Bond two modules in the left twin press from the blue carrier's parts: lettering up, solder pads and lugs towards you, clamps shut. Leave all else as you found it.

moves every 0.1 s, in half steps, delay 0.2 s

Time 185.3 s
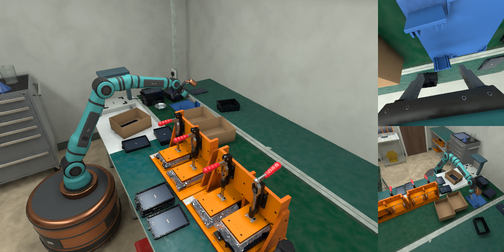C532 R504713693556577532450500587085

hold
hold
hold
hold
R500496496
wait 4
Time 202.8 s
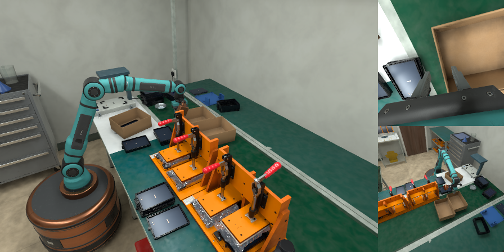C532 R485713619500600500591500541051

R502562499
R500544500
R498530501
R498518501
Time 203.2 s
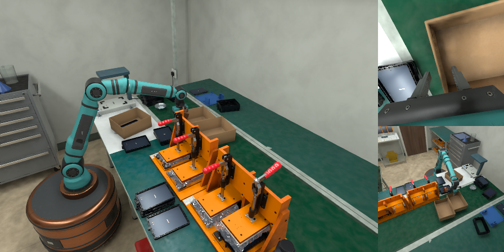C532 R485725619500600500591500541051

R497510499
hold
hold
R498498501
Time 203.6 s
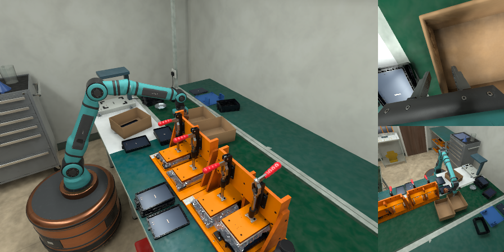C532 R485729619500600500591500541051

R498498501501500502460
R498498501501500502460
R499498498500500500460
R497496499500500500476
